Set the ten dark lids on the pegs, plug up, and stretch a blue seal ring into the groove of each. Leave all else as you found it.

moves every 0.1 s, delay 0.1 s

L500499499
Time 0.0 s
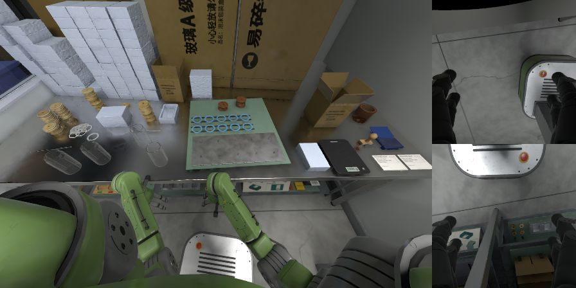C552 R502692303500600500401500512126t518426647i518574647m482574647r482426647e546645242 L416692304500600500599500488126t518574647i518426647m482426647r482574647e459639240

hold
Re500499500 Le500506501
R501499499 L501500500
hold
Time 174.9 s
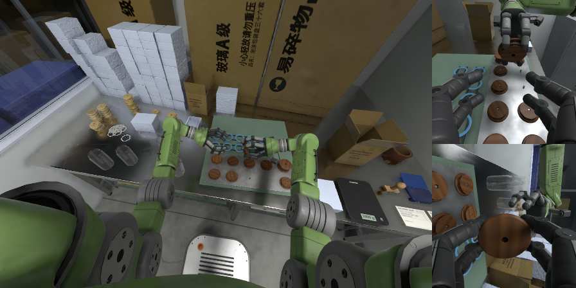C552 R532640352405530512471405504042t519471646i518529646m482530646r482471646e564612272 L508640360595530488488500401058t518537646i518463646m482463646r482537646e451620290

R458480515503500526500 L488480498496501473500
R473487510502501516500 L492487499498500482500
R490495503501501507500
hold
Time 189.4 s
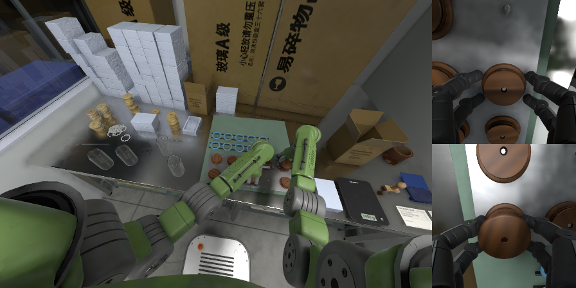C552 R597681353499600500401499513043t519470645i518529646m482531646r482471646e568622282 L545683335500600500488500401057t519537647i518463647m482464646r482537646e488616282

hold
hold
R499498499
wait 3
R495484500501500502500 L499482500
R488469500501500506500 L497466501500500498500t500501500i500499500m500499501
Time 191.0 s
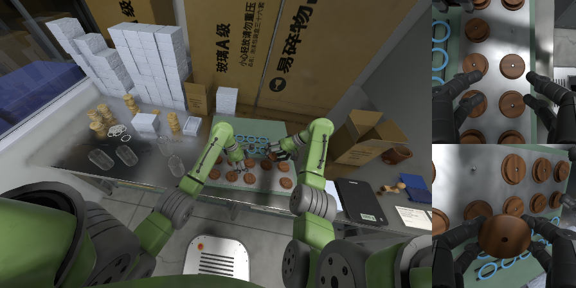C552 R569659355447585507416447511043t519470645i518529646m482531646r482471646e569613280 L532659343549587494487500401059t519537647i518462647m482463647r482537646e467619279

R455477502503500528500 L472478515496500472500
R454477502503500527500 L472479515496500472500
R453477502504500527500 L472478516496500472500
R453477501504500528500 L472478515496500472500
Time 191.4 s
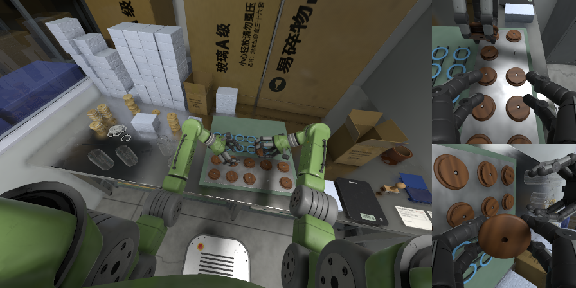C552 R550649356420559510442419507043t519470645i518529646m482531646r482471646e568612279 L521649349579561490487500401059t519537647i518462647m482463647r482537646e457620280

R453478501504500528500 L473479515496500472500
R454478501503500528500 L474479515496500472500
R454478501503500527500 L474479515496500472500
R457480501503500525500 L476480513497500474500
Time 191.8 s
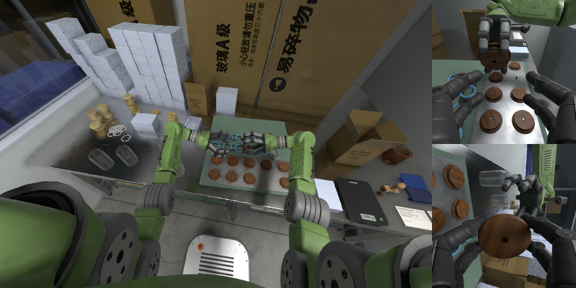C552 R530639357404524513476403503043t519470645i518529646m482531646r482471646e564616277 L511639356596525487487500401059t519537647i518462647m482463647r482537646e451620286

R472487500503500517500 L485487508498500483500
hold
hold
hold
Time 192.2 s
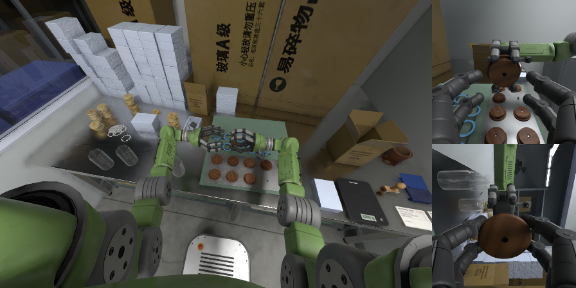C552 R518633357401500513500400500043t519470645i518529646m482531646r482471646e561620275 L504633359599499487487500401059t519537647i518462647m482463647r482537646e449620291

hold
L500499499
R500500500 L500499499
R500500499
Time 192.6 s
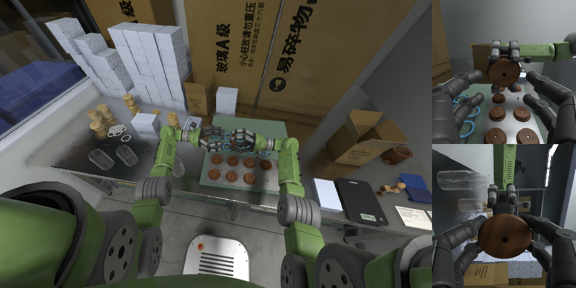C552 R518633357401500513500400499043t519470645i518529646m482531646r482471646e560620276 L504633359599500487487500401059t519537647i518462647m482463647r482537646e448620292

hold
hold
hold
L514498497500499500500
L526498495500498499500
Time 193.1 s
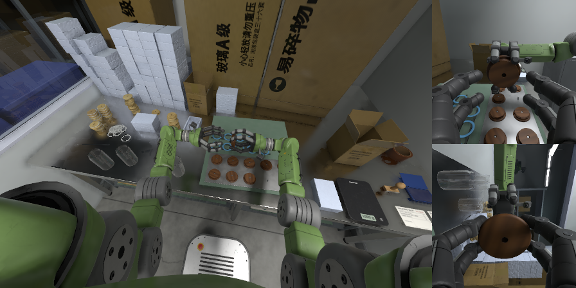C552 R518633357401500513500400499043t519470645i518529646m482531646r482471646e560620276 L504633359599500487487500401059t519537647i518462647m482463647r482537646e448620292

L529498494
L524498495
L514498497500499500500
hold
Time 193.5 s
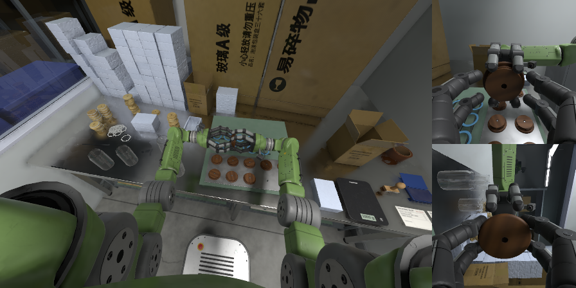C552 R518633357401500513500400499043t519470645i518529646m482531646r482471646e560620276 L515632358599499488488500401059t519537647i518462647m482463647r482537646e452622289

hold
Lt500497500i500503500m500503500r500498501
Lt500491500i500509500m500509500r500492501
Lt500498499i500502499m500503499r500498500
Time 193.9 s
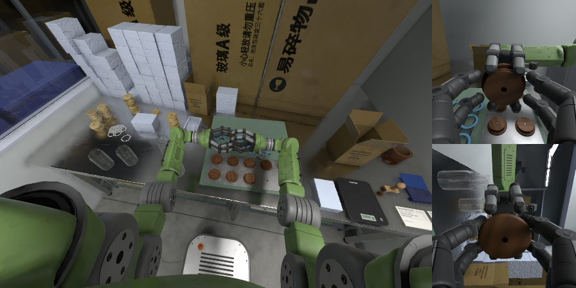C552 R518633357401500513500400499043t519470645i518529646m482531646r482471646e560620276 L516632358599499489489500401058t519537647i518463647m482463647r482537646e452622288

Lt500495499i500508498m500508498r500491498
Lt500496500i500504500m500504500r500496500
Lm500501500r500495500
Rm500491497 Lt500501500i500500501r500500501
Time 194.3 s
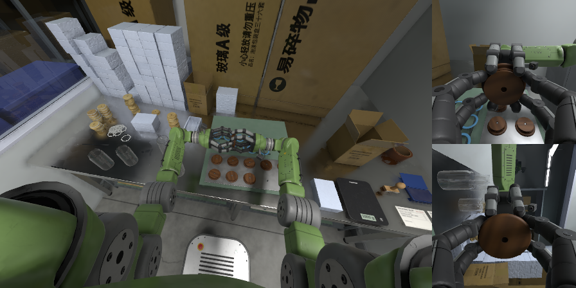C552 R518633357401500513500400499043t519470645i518529646m482531646r482471646e560620276 L516632358599499489489500401044t519531646i518470646m482469646r482531646e452622288

Lt500497499i500506499m500507499r500493499
Lt500493498i500512497m500514497r500488497
Lt500490498i500515496m500516496r500484496
hold
Lr500485496
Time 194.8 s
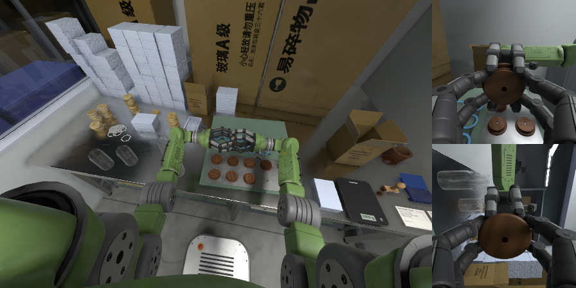C552 R518633357401500513500400500043t519470645i518530646m482530645r482471646e560620276 L516632358599499489489500401040t519529646i518472646m482471646r482529647e452622288

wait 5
L499499499
hold
hold
Rt500503499i500496499m500493499r500506499
Rt500501500i500499500m500498500r500502500
Rt500499500i500501500m500501500r500499500
Ri500501500m500501500
Rt500498500i500502500m500501500r500498500
Rt500497500i500502500m500502500r500497500
Rt500494500i500507500m500506500r500493500
Rt500488500i500514500m500513500r500487500
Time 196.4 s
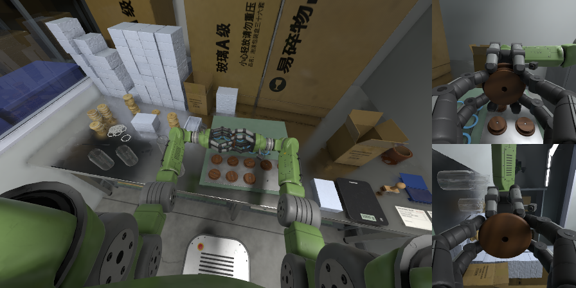C552 R518633357401500513500400500050t519467645i518533646m482533646r482468646e560620276 L516632358599499489489500401040t519528646i518472646m482471646r482529646e452622288

Rt500490501m500510501r500489501 L500499499
Ri500507501
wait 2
Rr500499500
hold
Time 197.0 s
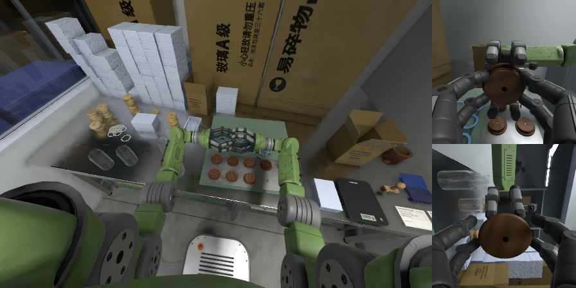C552 R518633357401500513500400499073t519456646i518545647m482544647r482456647e560620276 L516632358599499489489500401040t519528646i518472646m482471646r482529646e452622288

hold
R519500497499500500500
R538500494498502499500t500503500i500498500m500497500r500503500
R547501493492506495500t500509500i500492500m500492500r500508500
R545503492487511490500t500512500i500489500m500488500r500512500 L502501498501500502500
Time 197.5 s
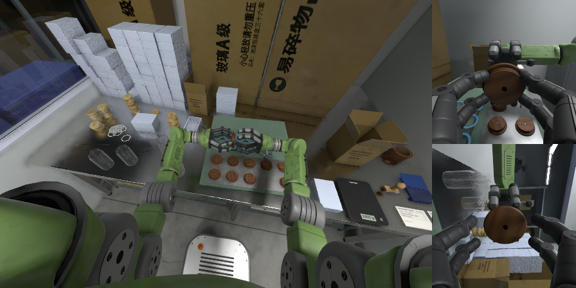C552 R529633356401501515499400502071t519457646i518544647m482543647r482457647e563619276 L516632358599499489489500401040t519528646i518472646m482471646r482529646e452622288

R541503492483514488500t500512500i500488500m500488500r500512500 L511508492502500511500
R537503493481515487500t500512500i500488500m500488500r500512500 L520517487502500521500
R534503494481516486500t500512500i500487500m500488500r500512500 L525522484503500526500
R534504495481516486500t500511500i500487500m500488500r500513500 L526523484503500527500
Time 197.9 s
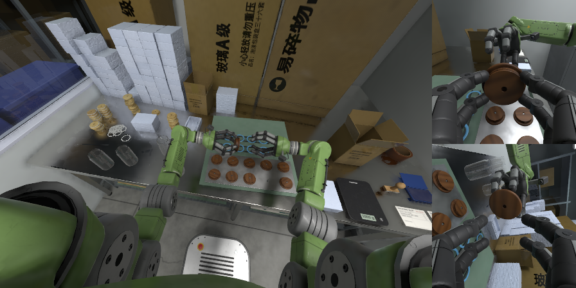C552 R545635354408524531485405528042t519473647i518530647m482529647r482471647e566617268 L521638355598519489489500401040t519528646i518472646m482471646r482529646e454622285

R534505495480516487500t500505500i500494500m500495500r500506500 L526524484504501528500
R534504496480516487500t500504500i500494500m500495500r500505500 L526523484504501528500
R533504496481515486500t500503499i500495498m500495498r500505498 L526523485504500527500
R533504496481515486500t500507498i500490497m500490497r500510497 L526523484503499527500
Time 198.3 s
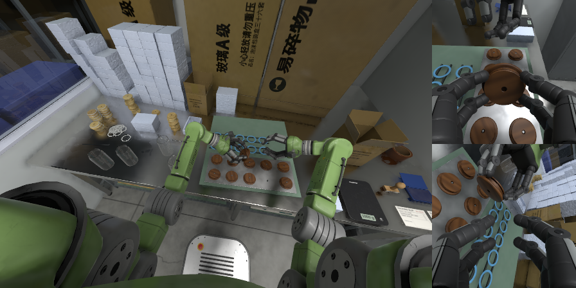C552 R560638353424551540478421558023t519481647i518520647m482521647r482480647e566614263 L532649349583555490488500401040t519528646i518472646m482471646r482529646e459620281

R533504495481516486500t500501500i500498500m500499500r500502500e504492504 L527524484503500527500
R533503496481516486500t500498501i500501501m500501501r500498501e505495507 L527524484504500527500
R533503496481516486500e505495511 L527524484504500527500
R533504497480516486500e506491513 L527524484504500528500
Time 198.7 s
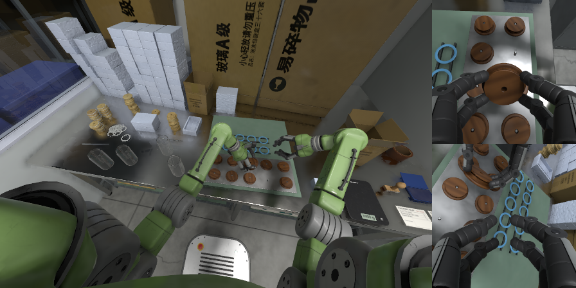C552 R575640352445574538481445581018t519483646i518517646m482517646r482484646e568610264 L543659343556583494488500401040t519528646i518472646m482471646r482529646e468617280

R533505497480516486500i500501500e506488516 L527524484503500528500
R533505497480516486500 L527525484503500527500
R532505497481516486500 L528525484504500526500
R532505497481516486500 L526523485504500525500
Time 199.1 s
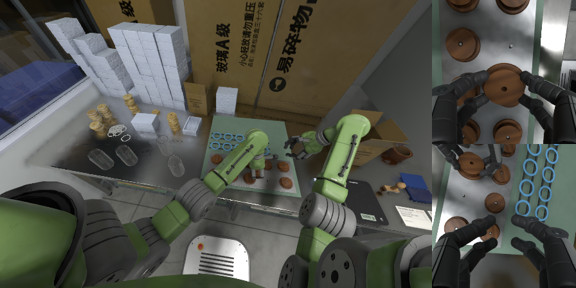C552 R590644350469592524493473596020t519482647i518518647m482518646r482482646e570606271 L554672336519598497488499401040t519528646i518472646m482471646r482529646e484612283

R532505497481515486500 L516513490503500516500
R530504497482514487500
R518501498488509491500
hold
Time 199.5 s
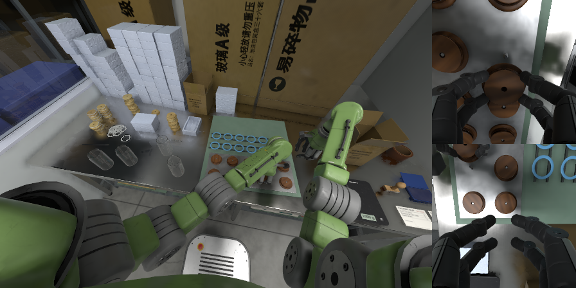C552 R603646349489599503512499599020t519482647i518518647m482518646r482482646e572599280 L558677333499600500488500401040t519528646i518472646m482471646r482529646e497606285

hold
R499499498
L502499499
L509501498
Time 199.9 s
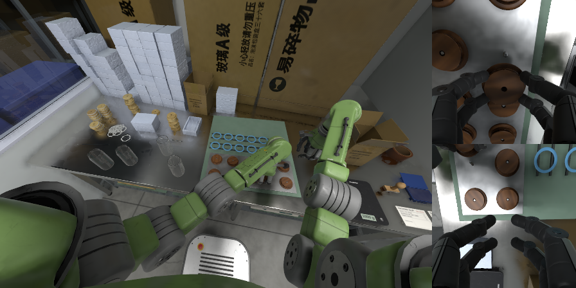C552 R605646349491600501512500599020t519482647i518518647m482518646r482482646e574598281 L559676333500600500488500401040t519528646i518472646m482471646r482529646e498607286

L517502496
L521503495500501500500
L521502495
L514501496
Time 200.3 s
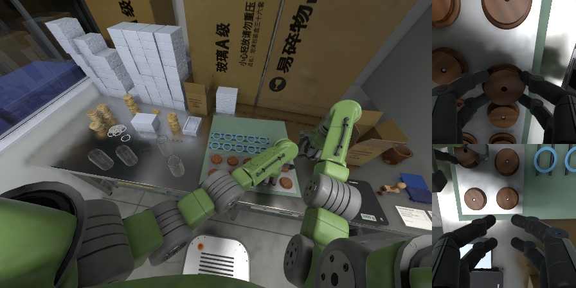C552 R604646349491600501512500599020t519482647i518518647m482518646r482482646e573598281 L566678332500600500487500401040t519528646i518472646m482471646r482529646e503604287

L507501498
L501503498
L499505499
L498506499
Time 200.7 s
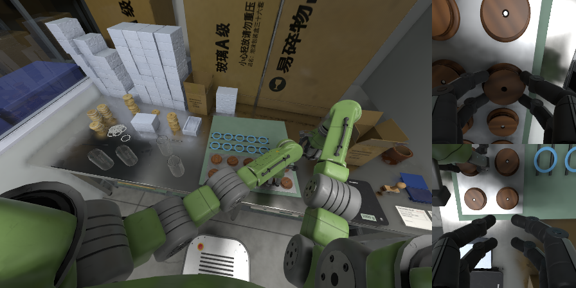C552 R604646349491600501512500599020t519482647i518518647m482518646r482482646e573598281 L569679331500600500487500401040t519528646i518472646m482471646r482529646e506602288

L499505499
hold
L499500499
hold
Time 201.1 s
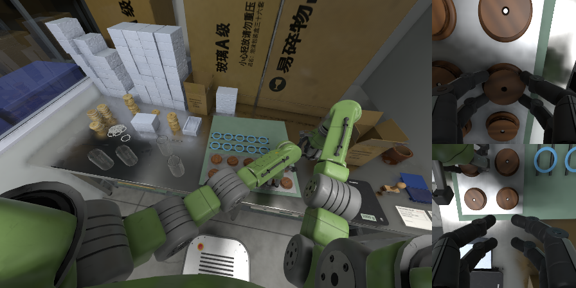C552 R604646349491600501512500599020t519482647i518518647m482518646r482482646e573598281 L569681331500600500487500401040t519528646i518472646m482471646r482529646e507603288

Li501514496m501513497r501484495
hold
Lt499493498i501514496m501513497r501485496
hold
L498499499
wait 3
L498504499
L498508499t500494499i501510497m501510498r501489497
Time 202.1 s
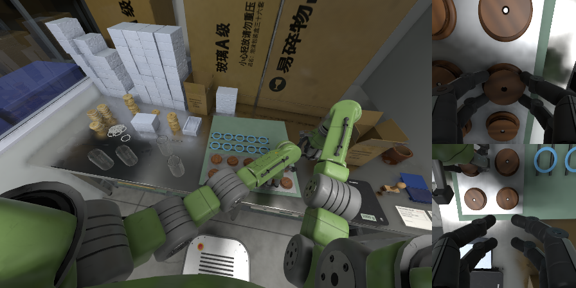C552 R604646349491600501512500599020t519482647i518518647m482518646r482482646e573598281 L569681331500600500487500401040t518528646i518472646m482471646r482529646e506603288

L498506499t500498499i500504499m500503499r500496499
Lt500501500i500499500m500499500r500501500e501509501
Lt500501500i500499500m500499500r500501500e499508500
Lt500502500i500499500m500498500r500502500
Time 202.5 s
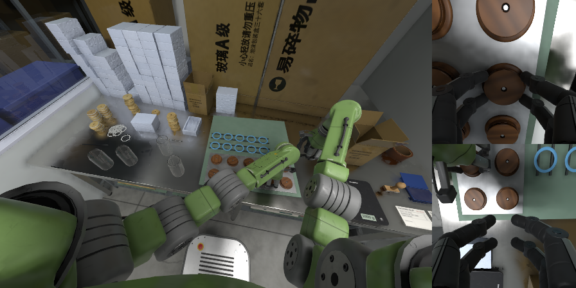C552 R604646349491600501512500599020t519482647i518518647m482518646r482482646e573598281 L569684331500600500487500401043t519530646i518470646m482469646r482531646e506605288

L499500499t500502500i500498500m500498500r500502500
Lt500506500i500494500m500494500r500506500
Li500493500m500495500
Li500495500
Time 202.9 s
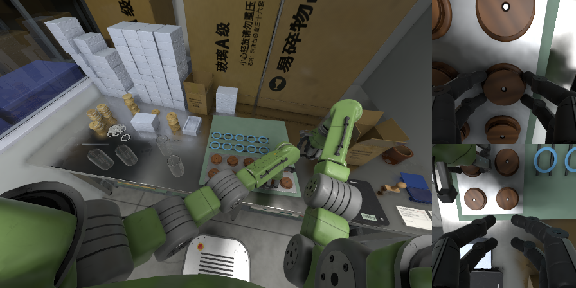C552 R604645349491600501512500599020t519482647i518518647m482518646r482482646e573598281 L569683331500600500487500401051t519534646i518467646m482466646r482534646e506606288

hold
hold
hold
R494503506500508500500t500505500i500495500m500496500r500504500 L498482499
R488506513501517501500 L495467500500500499500t500503500i500497500m500497500r500503500
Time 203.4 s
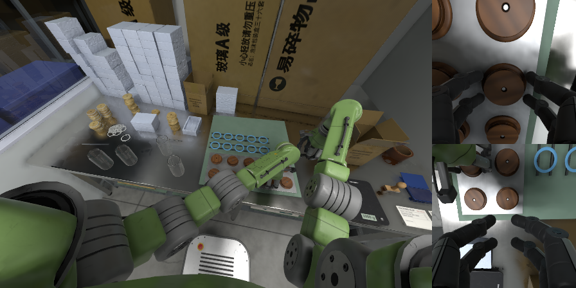C552 R604646349491600501513500599020t519482647i518518647m482517646r482482646e573598281 L569683331500600500487500401056t519536646i518463646m482464646r482537646e506606288

R483509518501522501500m500496500r500504500 L484462503500499496500t500509501i500491501m500491501r500508501
R482510520501524501500t500507498i500490497m500491497r500510497 L469468505499499492500t500514500i500486500m500486500r500514500e465512493
R480511521501526501500t500501500i500499500m500499500r500501500 L456475508499498488500t500517500i500483500m500483500r500517500e452523490
R480512521502526501500 L448481510499498486500t500518500i500482500m500482500r500518500e448524488
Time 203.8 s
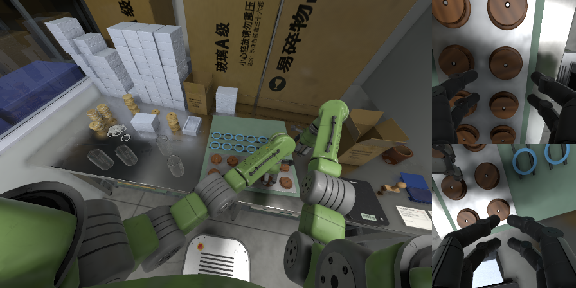C552 R598650357490599505544500590005t519489646i518510645m482511645r482489645e571598284 L561669333508600500488501401077t519547647i518453647m482454647r482546647e498607285

R481513520503526502500 L444485510499498486500t500515500i500482500m500481500r500518500
R482513519505526503500 L445485510499498486500t500515501i500482500m500482500r500518500
R483514518506525503500 L446485511499498486500
R483515518507525503500 L446485511499498485500t500508500
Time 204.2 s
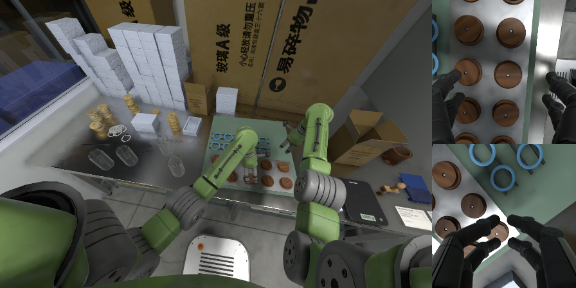C552 R591657366490599513574499567009t519488647i518512646m482513646r482487646e569600286 L540663337529596500491503400121t519568647i518430647m482430647r482570647e477617279

R483515518508525503500 L445485511499498485500t500504499
R483515517509524503500 L446485510499498485500t500502499
R483516516510524503500 L446485511499498485500
R484516516511524502500 L446486511499498486500
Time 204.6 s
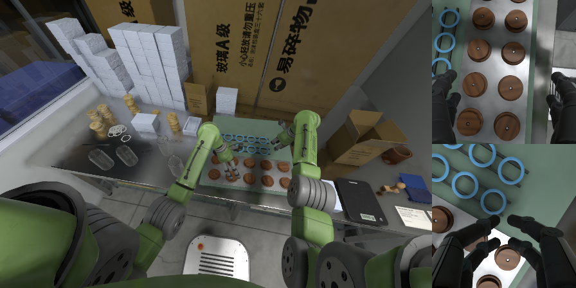C552 R584664374492596526593497537009t519488647i518512646m482513646r482487646e566605285 L519657342549587500495503400126t519573647i518427647m482427647r482573647e462619272

R484516515512523502500 L446486511499498486500
R484517515513523503500 L447486510499498486500
R484517515512523503500 L448486510499498485500
R485516514511521503500 L448486510499498485500
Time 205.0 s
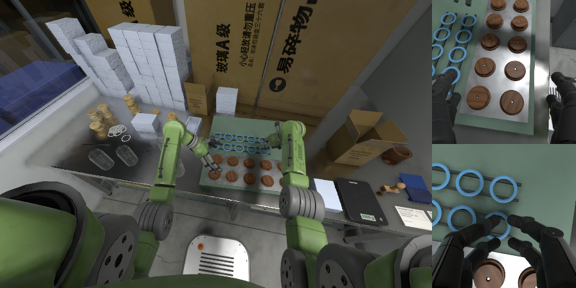C552 R578671382500590543600498504009t519488647i518512646m482513646r482487646e561612280 L497651347566575501498503400126t519573646i518427647m482427647r482573647e453619270

R490510509508514501500 L447486510499499486500
L448486511499499486500e480494517
L448486511499498486500
L448486510499498486500
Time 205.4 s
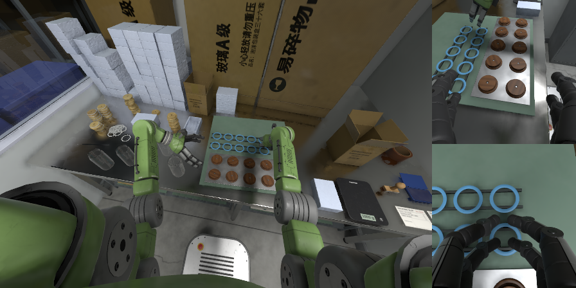C552 R575674385506586550599500487009t519488647i518512646m482513646r482487646e557616278 L476644351581559502501502400126t519573646i518427647m482427647r482573647e446615275

L449485509500498485500
L452487509500498486500
L470491506500499492500
L489496501
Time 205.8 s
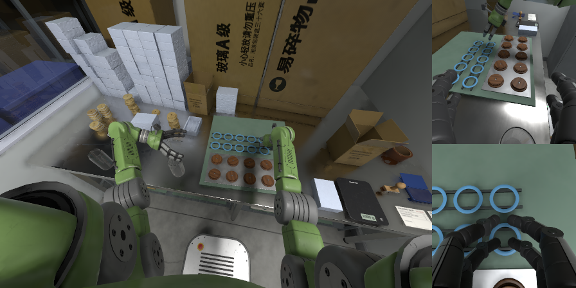C552 R575674385506586550599500487009t519488647i518512646m482513646r482487646e557616278 L456638356591541504504501400126t519573646i518427647m482427647r482573647e435610283

L500499498500500500500
hold
L502499499
hold
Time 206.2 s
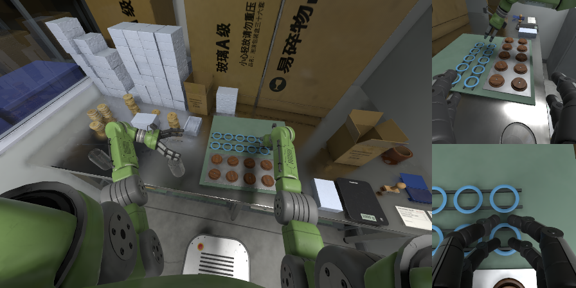C552 R575674385506586550599500487009t519488647i518512646m482513646r482487646e557616278 L454638356591540504504501400126t519573646i518427647m482427647r482573647e433608285

R500505499
R501515500
R502521499
R502519499
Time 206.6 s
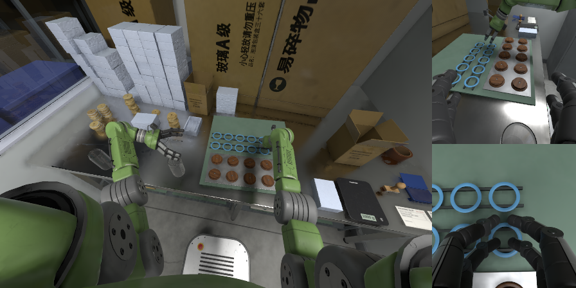C552 R575678385506586550599500487009t519488647i518512646m482513646r482487646e558617278 L455638356591540504504501400126t519573646i518427647m482427647r482573647e433608285

R501516499
R500514499
R500510499
hold
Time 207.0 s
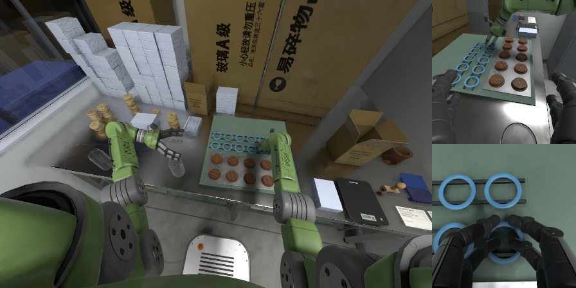C552 R576684385506586550599500487009t519488647i518512646m482513646r482487646e558619279 L455638356591540504504501400126t519573646i518427647m482427647r482573647e433608285

Rm500500501
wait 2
Rt500494500i500506500m500507501r500494501
Rm500508501r500493501
Rm500509501r500492501
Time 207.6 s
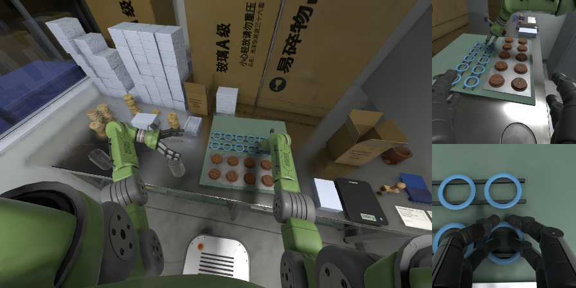C552 R576684386507586550599500487011t519486647i518513646m482512646r482487646e558619279 L455638356591540504504501400126t519573646i518427647m482427647r482573647e433608285

R500503498m500509501r500492501
Rt500496500i500505500m500512501r500488501
Rt500495500i500505500m500513501r500487501
Rm500512502r500488502
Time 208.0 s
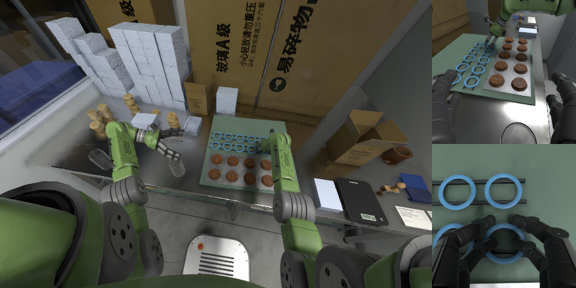C552 R576684386507586550599500487022t519481647i518519646m482519646r482482646e558619279 L455638356591540504504501400126t519573646i518427647m482427647r482573647e433608285

Rm500510502r500490502
Rt500497500i500503500m500510502r500490502
hold
Rt500496500i500504500m500511501r500489501
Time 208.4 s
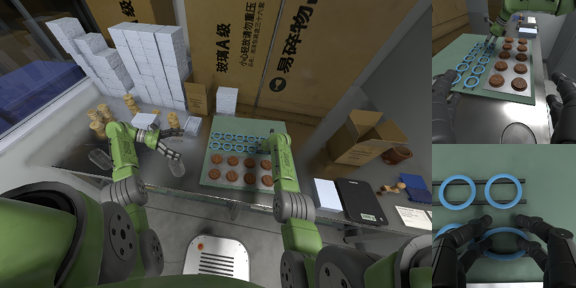C552 R576684386506586550599500487031t519476647i518523647m482526646r482474646e558619279 L455638356591540504504501400126t519573646i518427647m482427647r482573647e433608285

hold
Rt500496500i500505500m500511501r500489501
hold
Rt500496500i500505500m500511500r500489500
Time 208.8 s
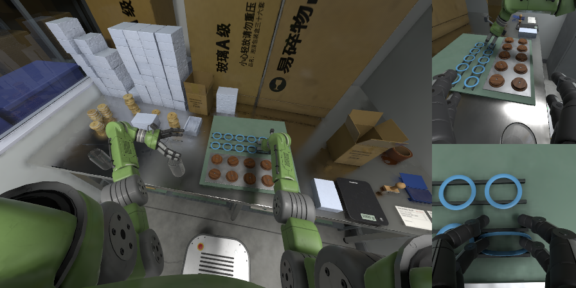C552 R576684386506586550599500487039t519472647i518527647m482530646r482470646e558619279 L455638356591540504504501400126t519573646i518427647m482427647r482573647e433608285

Rm500511500
Rr500490501
hold
R500501498t500498500i500502500m500509501r500490501
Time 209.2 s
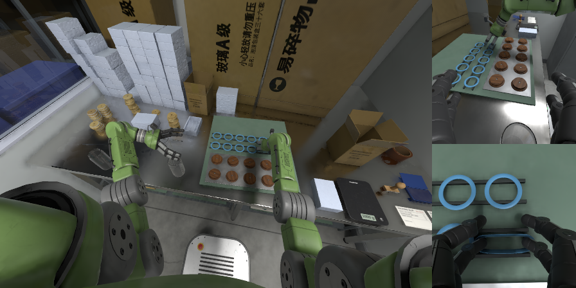C552 R576684386506586550599500487047t519469647i518532647m482534646r482466646e558619279 L455638356591540504504501400126t519573646i518427647m482427647r482573647e433608285

R500498498
R500494498t500496500i500504500m500510501r500488501
R500488499
R501481493499495500500t500496500i500504500m500510500r500489500
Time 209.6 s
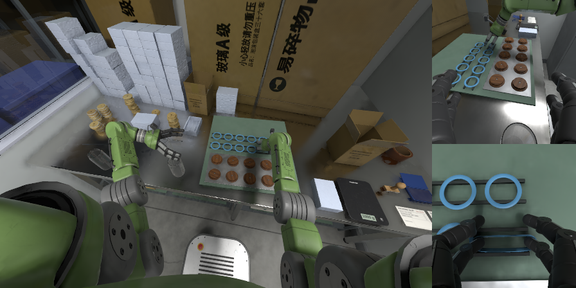C552 R575683385506586550599500487053t519466647i518534647m482538647r482462647e558619278 L455638356591540504504500400126t519573646i518427647m482427647r482573647e433608285

R503477482498486500500i500503500
R506481470497475500500
R508490460496466499500
R509497454495461498500m500507500r500493500
